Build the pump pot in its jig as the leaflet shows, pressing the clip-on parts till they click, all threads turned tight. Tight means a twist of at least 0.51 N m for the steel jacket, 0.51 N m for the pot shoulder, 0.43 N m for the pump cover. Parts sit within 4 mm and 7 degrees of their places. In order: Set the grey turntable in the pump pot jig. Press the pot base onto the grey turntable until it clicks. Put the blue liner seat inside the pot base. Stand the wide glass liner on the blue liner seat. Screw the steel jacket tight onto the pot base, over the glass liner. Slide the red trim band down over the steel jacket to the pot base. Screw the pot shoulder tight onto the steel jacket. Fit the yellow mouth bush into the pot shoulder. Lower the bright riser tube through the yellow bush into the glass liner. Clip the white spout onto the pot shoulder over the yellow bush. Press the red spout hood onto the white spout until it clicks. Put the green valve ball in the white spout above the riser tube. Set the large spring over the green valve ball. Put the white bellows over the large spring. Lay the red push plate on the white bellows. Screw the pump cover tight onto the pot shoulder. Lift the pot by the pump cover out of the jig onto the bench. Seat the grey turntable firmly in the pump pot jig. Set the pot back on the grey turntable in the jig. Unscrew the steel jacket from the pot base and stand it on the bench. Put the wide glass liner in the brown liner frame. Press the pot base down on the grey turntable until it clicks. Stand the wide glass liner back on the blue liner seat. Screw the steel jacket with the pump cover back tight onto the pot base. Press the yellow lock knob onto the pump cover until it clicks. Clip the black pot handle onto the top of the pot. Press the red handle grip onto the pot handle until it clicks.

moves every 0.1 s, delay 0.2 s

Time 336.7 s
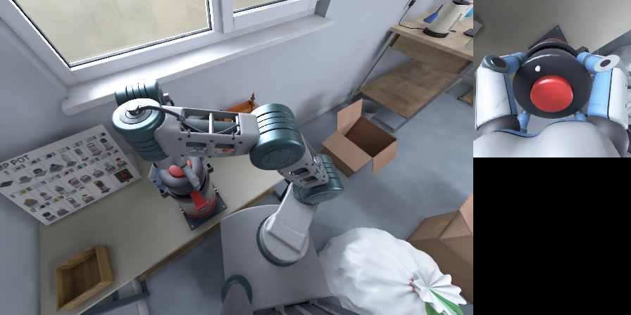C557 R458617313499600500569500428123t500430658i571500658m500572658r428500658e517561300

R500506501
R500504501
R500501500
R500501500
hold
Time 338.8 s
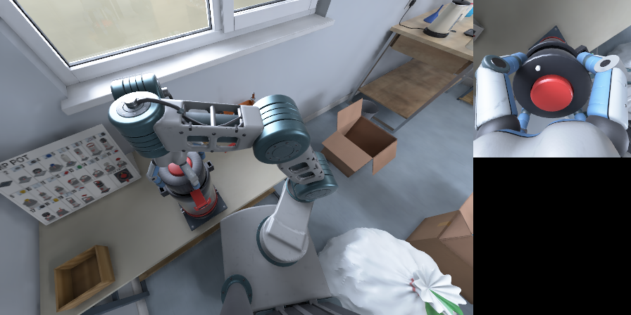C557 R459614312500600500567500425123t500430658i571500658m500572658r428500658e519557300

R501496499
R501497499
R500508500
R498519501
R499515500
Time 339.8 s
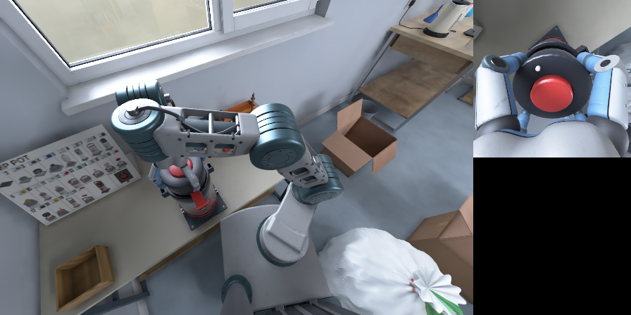C557 R458617313499600500567500425123t500430658i571500658m500572658r428500658e517561299

R499502500
R500501500
hold
hold
R500499500
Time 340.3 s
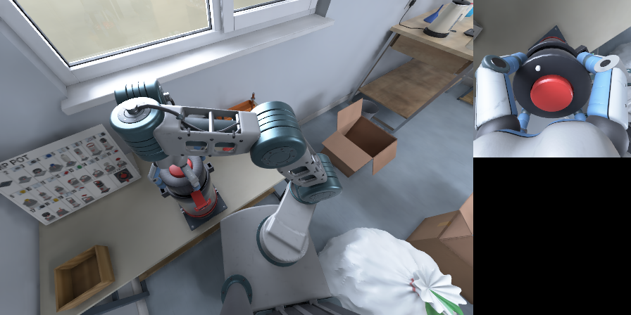C557 R459616313500600500567500425123t500430658i571500658m500572658r428500658e518560299

R500496499
R500493499
R500489499
R501486500
R501484500
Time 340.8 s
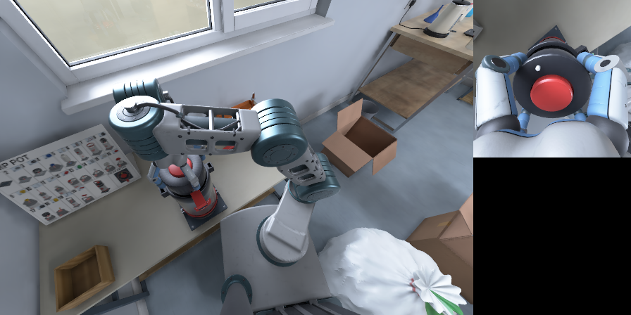C557 R459614312500600500567500425123t500430658i571500658m500572658r428500658e518558300

R501484500
R500486499
R497489498500498500500
R493492496500495500500
R488495494500492500500
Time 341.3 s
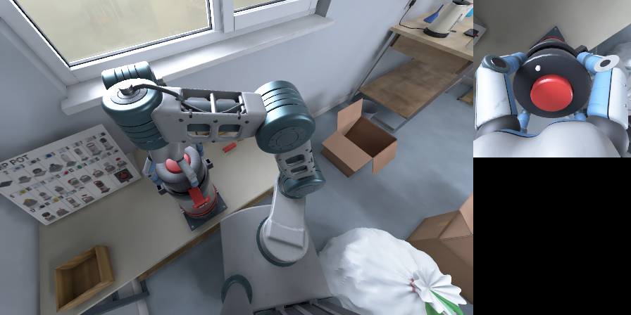C557 R458608312500600500567500426123t500430658i571500658m500572658r428500658e519552304

R485497493500491500500
R483497492500489500500
R481497491500488500500
R478498490500487500500e478503498
R476498489500485501500e475504495
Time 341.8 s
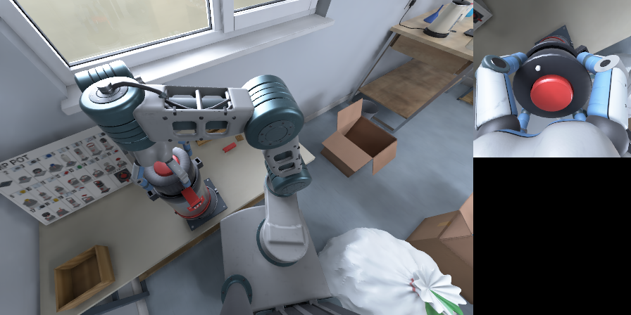C557 R450608308501600500580499440123t500430658i571500658m500572658r428500658e512551304

R473498488500484501500
R473496488500484500500
R472497488500483500500
R471498487500482500500
R471497487500482501500
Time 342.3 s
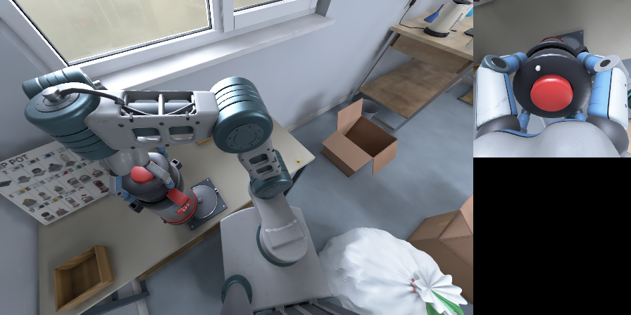C557 R435607303501600500594499466123t500430658i571500658m500572658r428500658e499550301

R471497487500482501500
R470497487500482501500
R471498487500483501500
R472501487500483501500
R473505488500484501500
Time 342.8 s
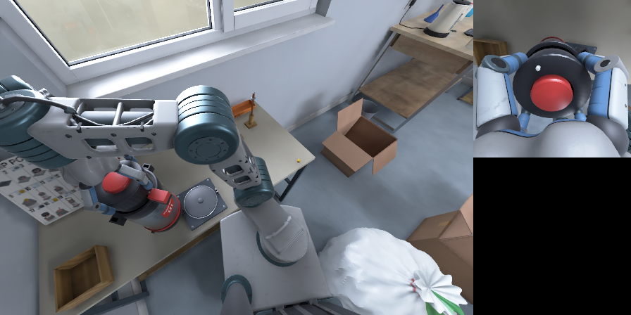C557 R418607296501600500600499500123t500430658i571500658m500572658r428500658e486550295

R474507489500484501500
R475507490500485501500
R478506491500486501500
R480506491500487501500
R483505492500489500500
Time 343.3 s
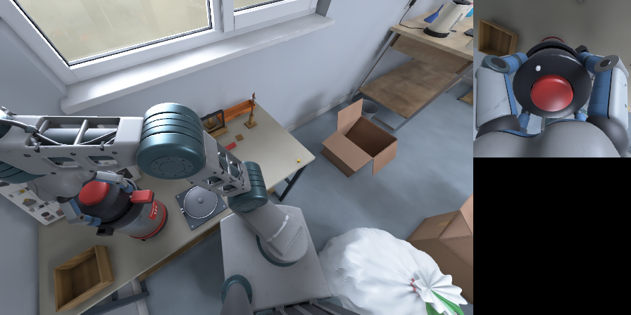C557 R404612290500600500596499529123t500430658i571500658m500572658r428500658e473555291

R485503493500491500500
R488502494500493501500
R492500496500495501500
R497498499500497500500
R500497499
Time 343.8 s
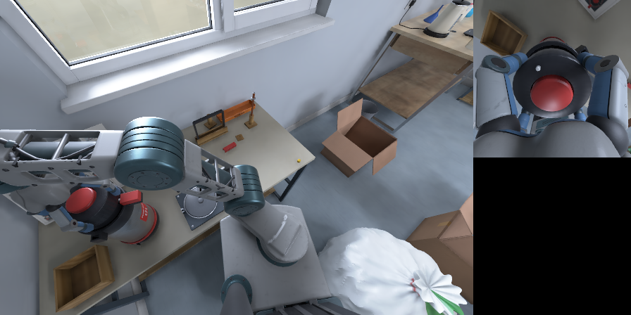C557 R396615286500600500590500544123t500430658i571500658m500572658r428500658e466559288

hold
hold
hold
hold
hold
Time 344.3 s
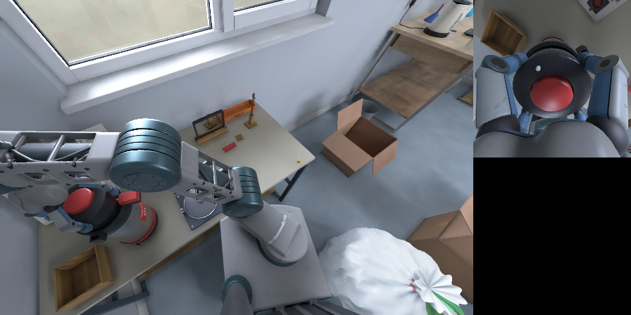C557 R395615286501600500589499545123t500430658i571500658m500572658r428500658e465558287

R503498499
hold
R502497500
hold
hold
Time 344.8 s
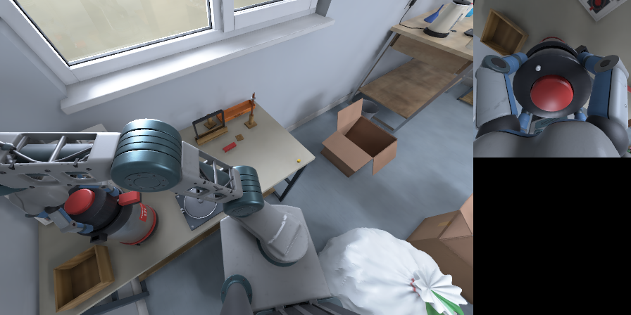C557 R395616286501600500589499545123t500430658i571500658m500572658r428500658e466559287

hold
R502500500
R502504500
R502505500
R502503500
R502501499
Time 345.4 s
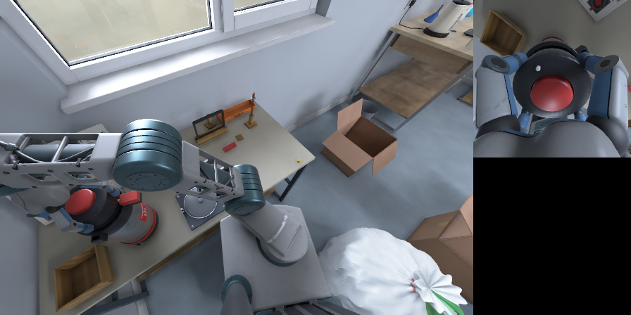C557 R395618286501600500589499545123t500430658i571500658m500572658r428500658e465561289

R501500500
R501501500
R501501500
R502500500
R501501499
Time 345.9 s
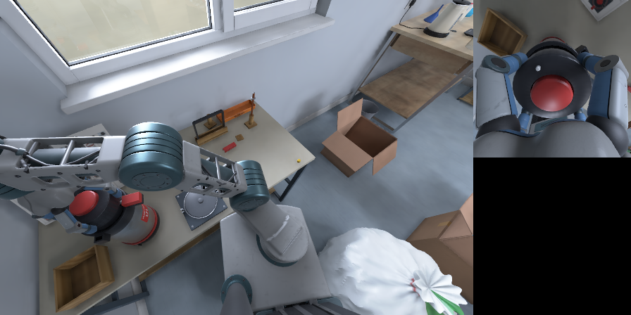C557 R395620286500600500589500545123t500430658i571500658m500572658r428500658e465563290

R501502499
hold
hold
R500501499
hold
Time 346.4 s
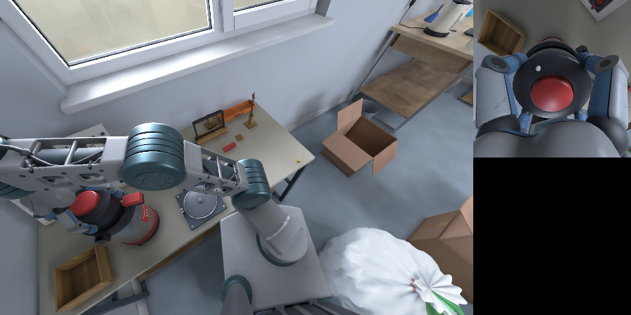C557 R395620286500600500589500545123t500430658i571500658m500572658r428500658e465564290

hold
R500496500500500500500
hold
hold
hold
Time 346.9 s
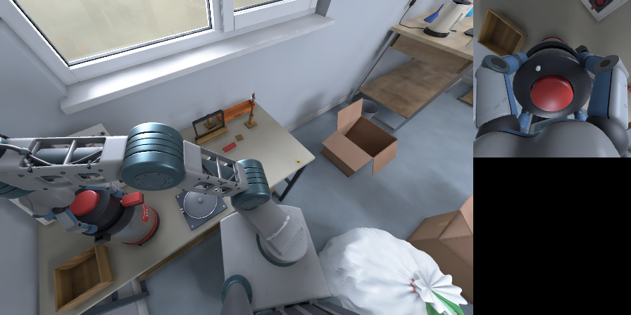C557 R395620287500600500589500545123t500430658i571500658m500572658r428500658e465563290

hold
R502501500t500515500i476500500m500476500r525500500
R502503499t500503500i494500500m500494500r506500500
R502504498t500498500i502500500m500501500r498500500
R501504498t500497500i503500500m500504500r496500500
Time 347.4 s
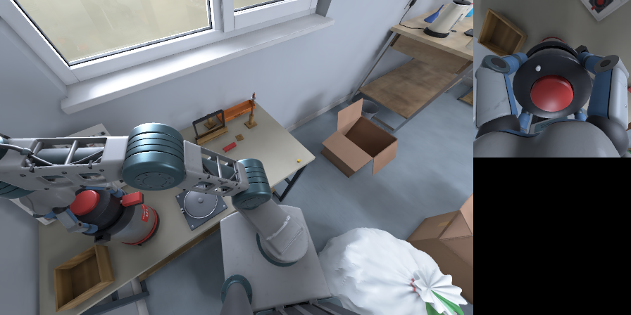C557 R395620287500600500589500545124t500429658i572500658m500572658r427500658e465564290

Rt500493500i506500500m500506500r493500500
Rt500489500i510500500m500511500r491500500
Rt500491500i510500500m500507500r494500500
Rt500495500i505500500m500504500
R500497501r499500500
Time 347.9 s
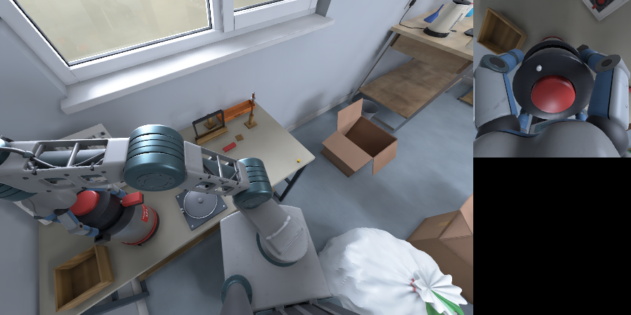C557 R395621286500600500589500545146t500418658i582500658m500583658r419500658e465565290

R500488501t500501500i498500500
R500481500
R500483499
R500489499
R500491501
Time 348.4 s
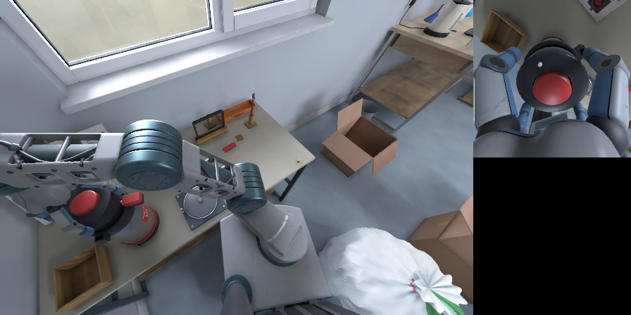C557 R395615286500600500589500545146t500418658i582500658m500583658r418500658e465559288

R501491501e502488485
R499491500e501488479
R500492498e502490474
R501492498e502493477
R503491500e502497487
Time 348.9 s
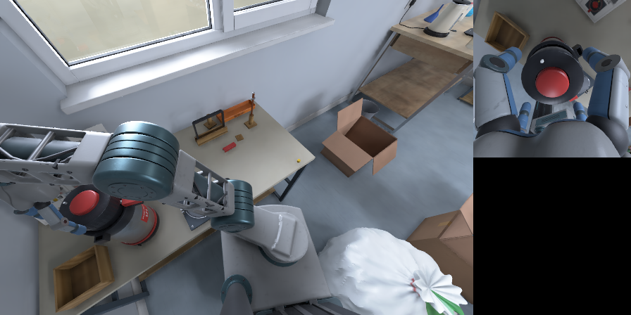C557 R395610286500600500589500545146t500418658i582500658m500583658r418500658e465554279

R503491502e501499496
R501494503
hold
hold
hold
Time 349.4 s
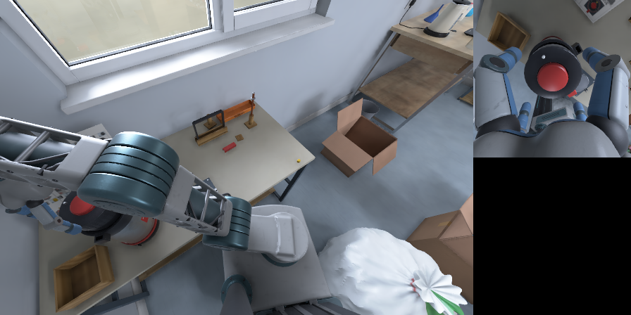C557 R395606286500600500589500545146t500418658i582500658m500583658r418500658e466553276

hold
hold
R500499500
R499498501
hold
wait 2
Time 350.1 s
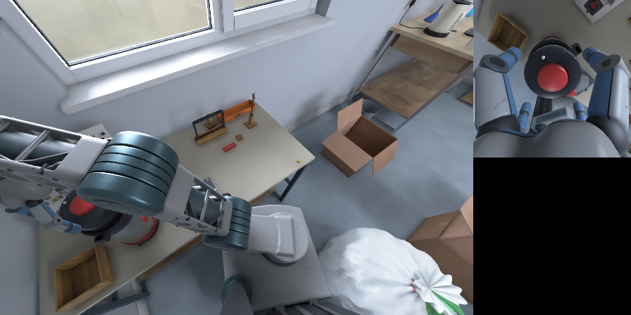C557 R395606287500600500589500545146t500418658i582500658m500583658r418500658e465553276

R512494504t500506500i495500500m500495500r506500500
R525489510t500512500i489500500m500489500r512500500
R540491517t500512500i489500500m500489500r512500500
R546498519t500512500i489500500m500489500r512500500
R537502515t500512500i489500500m500489500r512500500e532492498
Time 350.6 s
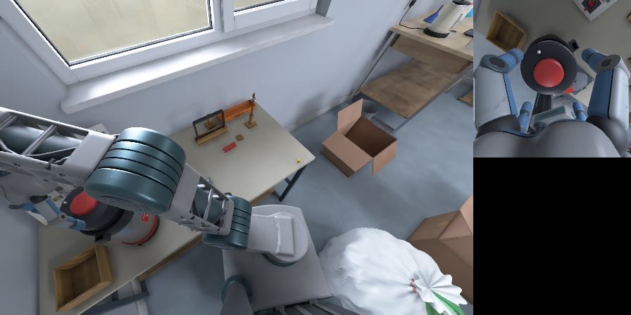C557 R402603290500600500589500545132t500426658i576500658m500577658r425500658e475549277

R522502509t500512500i489500500m500489500r512500500e513497482
R516502505t500512500i489500500m500489500r512500500e503499468
R517502504t500512500i489500500m500489500r512500500e504499473
R518502506t500512500i489500500m500489500r512500500e508499485
R516503508t500512500i488500500m500488500r512500500e509499493
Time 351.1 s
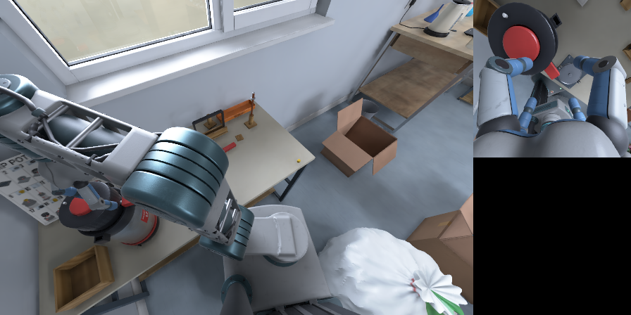C557 R418604296500600500589500545099t500444658i561500658m500561658r441500658e485547268

R518505508t500512500i488500500m500488500r512500500e512498494
R532509512t500512500i488500500m500488500r512500500
R546515518t500513500i487500500m500487500r513500500
R548525520t500506500i487500500m500487500r513500500
R543534518t500505500i488500500m500488500r506500500
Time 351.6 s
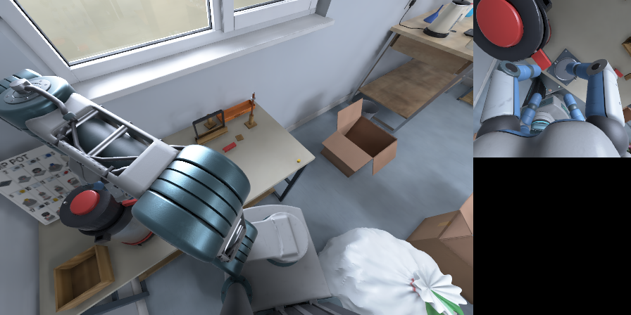C557 R431608301500600500589500545063t500462658i544500658m500545658r458500658e495546263

R537542515i494500500m500494500r505500500
R531547513t500502499i498500499m500498499r502500499
R524552510t500506498i492500497m500492497r510500497
R519554508t500501500i498500500m500498500r501500500
R515556506
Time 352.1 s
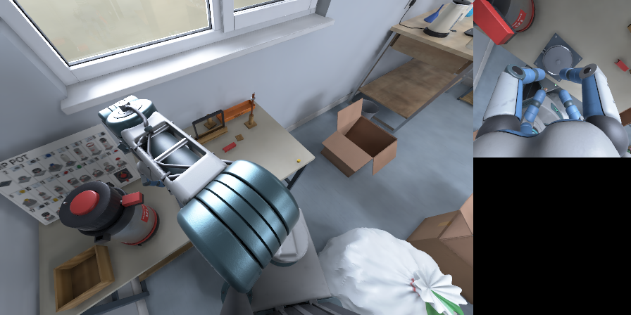C557 R451629310500600499589500545044t500469657i532500658m500533658r468500657e501546261

R511557504501500500500t500497501i502500501r497500501e480499516
R507557503e471501519
R505555501t500499500e468505523
R503550501e472509524
R501542501e477512522
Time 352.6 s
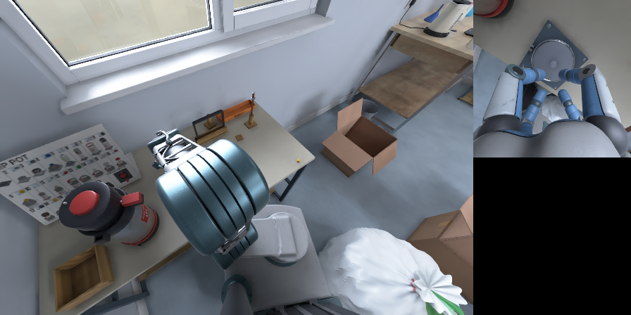C557 R458660312501600499589500545042t500469658i530500657m500531658r470500657e489547271

R500532500e483513517
R499523500e488511512
R499512500
R500504500
hold
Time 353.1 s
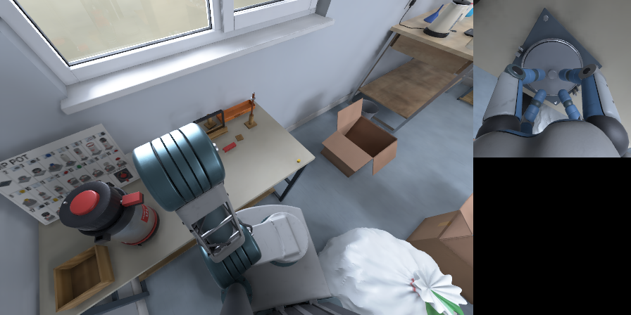C557 R459678312500600500589500545043t500469657i530500657m500531658r470500657e481552280

hold
R500510500
R500520500
R500521501
R500516501
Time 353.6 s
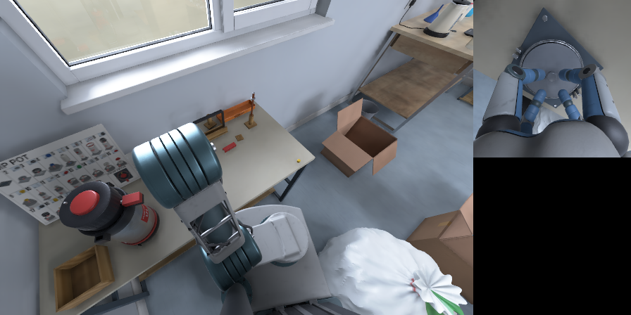C557 R459681312500600500589500545043t500469657i530500657m500531658r470500657e478554284

R501509500
hold
hold
hold
Rt500506500i494500500m500493500r505500500
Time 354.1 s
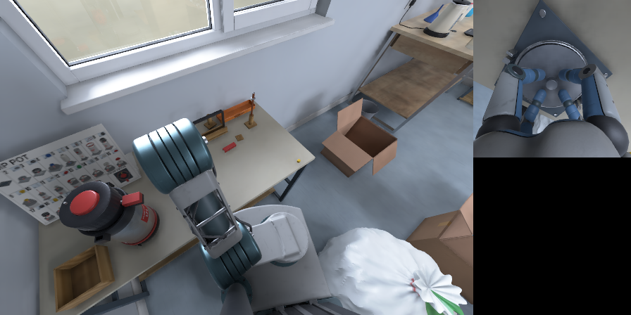C557 R459687312500600500589500545042t500469657i530500657m500531658r470500657e476557287

Rt500512500i488500500m500487500r511500500
Rt500512500i488500500m500487500r511500500
Rt500512500i488500500m500488500r512500500
Rt500501500i495500500m500494500r505500500
Rt500504498i495500498m500493497r505500498
Rt500512493i484500491m500482490r516500491
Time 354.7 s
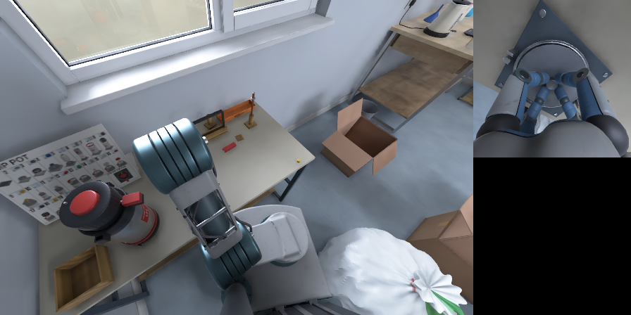C557 R459687312500600500589500545020t500481659i519500658m500520659r480500658e476557287

Rt500519489i474500483m500472482r526500483
Rt500521488i471500481m500470480r529500481
Rt500520489i472500482r528500483
R500500500r527500483
Rt500519489
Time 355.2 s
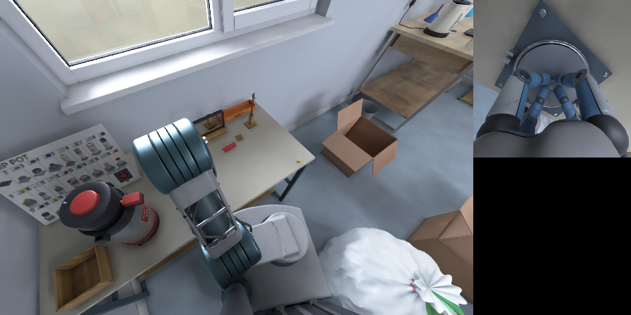C557 R459687312500600500589500545017t500482657i517500657m500518658r482500657e476557287

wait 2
R500496500
R500492500
R500487500
R500484499
R500489499
R500496500
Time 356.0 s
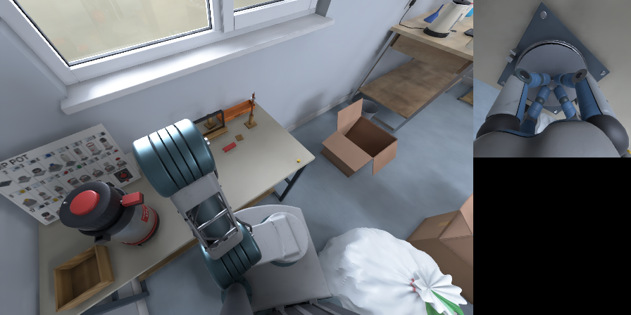C557 R459683312500600500589500545017t500482657i517500657m500518658r482500657e479554283

hold
hold
hold
R500502500
R500504500
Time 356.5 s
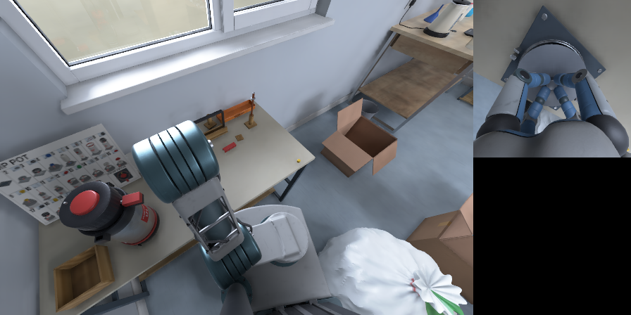C557 R459681312500600500589500545017t500482657i517500657m500518658r482500657e479554282

R500505500
R500505500
R500505500
R500505500
R500504500
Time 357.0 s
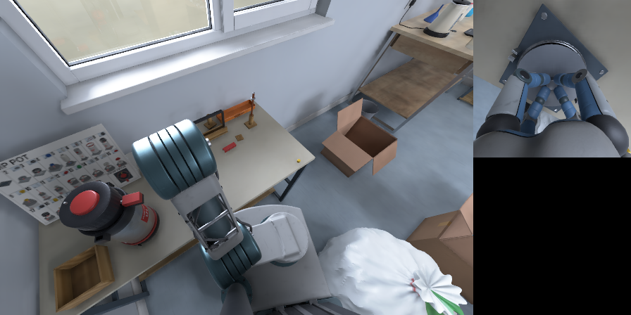C557 R459684312500600500589500545017t500482657i517500657m500518658r482500657e478555284

R500504500
R500505500t500518490
R500505500
R500505500
R501504500
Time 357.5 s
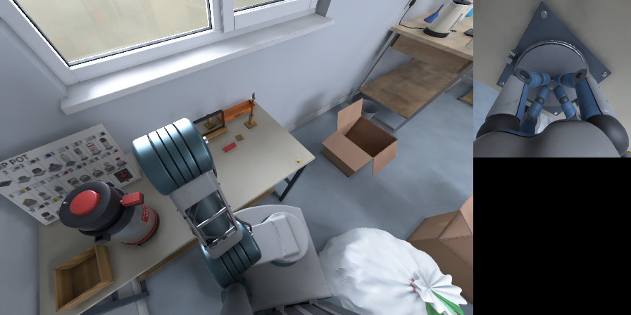C557 R459687312500600500589500545017t500482657i517500657m500518658r482500657e476556287

hold
R500500500
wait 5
R501500500t500509495i485500492m500484491r514500492
Rt500501500i499500500m500501500r499500500
Rt500498500i502500500m500502500r498500500
Rt500496500i504500500m500504500r496500500
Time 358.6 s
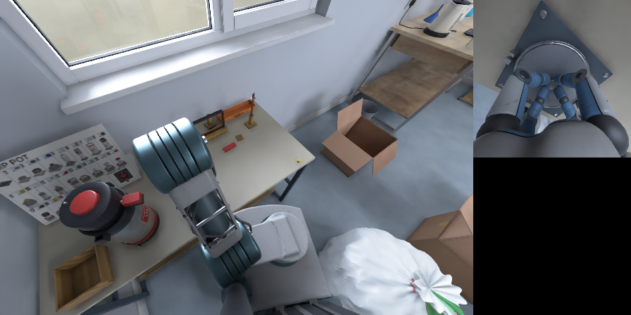C557 R459687312500600500589500545018t500481657i518500657m500518658r481500657e476557287

Rt500489500i511500500m500511500r490500500
Rt500486500i514500499m500514499r487500500
Rt500491500i510500500m500511499r491500500
Rt500497500r496500500
Rm500501500
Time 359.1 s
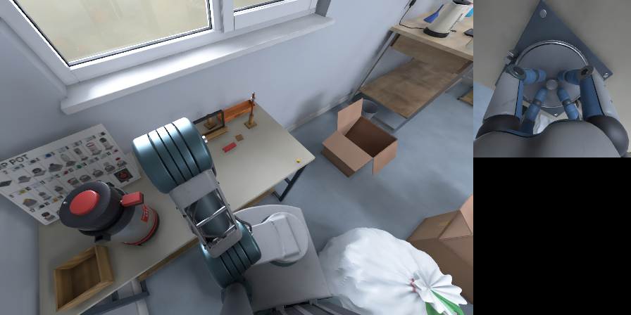C557 R459687312500600500589500545045t500468657i531500657m500531657r469500657e476557287

Rm500499500
R500494500
R500485500
R500481500e511492482
R500482500e510494482
R500487500
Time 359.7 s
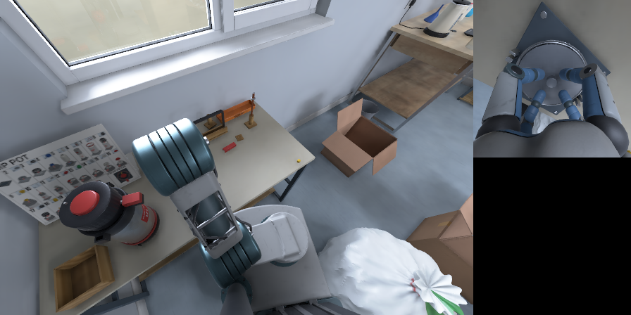C557 R459683312500600500589500545045t500468657i532500657m500532657r468500657e479554283

R500494500
hold
R500500500
hold
R500492501500499500500t500487500i513500500m500513500r488500500
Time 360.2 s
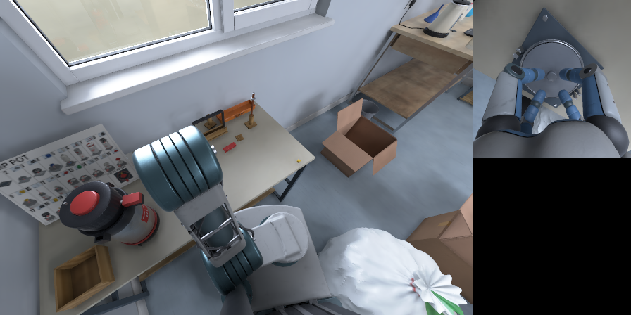C557 R459679312500600500589500545045t500468657i532500657m500532657r468500657e481553280

R500479500500498500500t500475500i525500500m500524500r476500500
R500465499500495500500t500466500i535500500m500535500r465500500
R498454499500490500500t500463500i539500500m500539500r461500500
R496447499500484500500t500469500i533500500m500533500r467500500
R494444498499479499500i521500499
